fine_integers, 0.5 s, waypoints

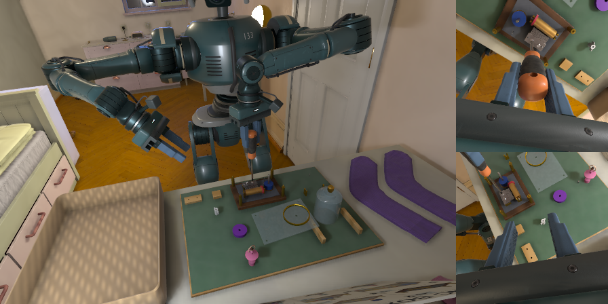R 411 -214 231, 22 69 -69, 95 -31 0, 41. L 373 -13 203, 0 0 -100, 36 -93 0, 30. Base. Camera 993 -201 590, -82 15 -55, 23 97 -7
41121,-21414,23059,-20449,-14919,-8698,4130,37295,-1330,20270,-30838,-5745,22,3014,0,0,0

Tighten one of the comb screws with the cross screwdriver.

41119,-21406,23055,-20449,-14918,-8698,4130,37264,-1430,19647,-30873,-5518,3,0,2,-2,0
